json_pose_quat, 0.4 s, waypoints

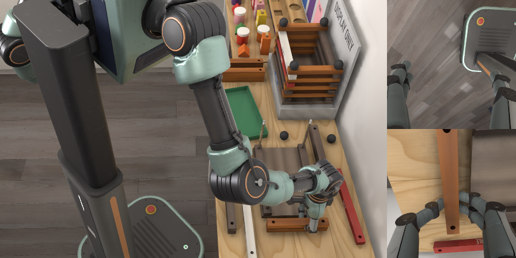R 286 -504 842, 0 0 -100, 65 76 0, 18, tips 0 -18 145, 12 17 146, -12 17 146. L -1 300 707, 0 0 -100, 0 -100 0, 126, tips 0 75 145, 12 -74 147, -12 -74 147. Base. Camera -398 -762 2044, 43 47 -77, 75 -66 1
{"right": {"position": [0.286, -0.504, 0.842], "rotation": [0.001, -0.346, -0.938, 0.000], "gripper": 0.018, "thumb": [0.000, -0.018, 0.145], "index": [0.012, 0.017, 0.146], "middle": [-0.012, 0.017, 0.146]}, "left": {"position": [-0.001, 0.300, 0.707], "rotation": [0.001, -1.000, 0.000, 0.001], "gripper": 0.126, "thumb": [0.000, 0.075, 0.145], "index": [0.012, -0.074, 0.147], "middle": [-0.012, -0.074, 0.147]}, "base": [0.000, 0.000, 0.000]}

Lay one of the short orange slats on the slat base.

{"right": {"position": [0.251, -0.487, 0.890], "rotation": [0.001, -0.477, -0.879, 0.000], "gripper": 0.003, "thumb": [0.000, 0.012, 0.129], "index": [0.012, -0.008, 0.135], "middle": [-0.012, -0.005, 0.136]}}
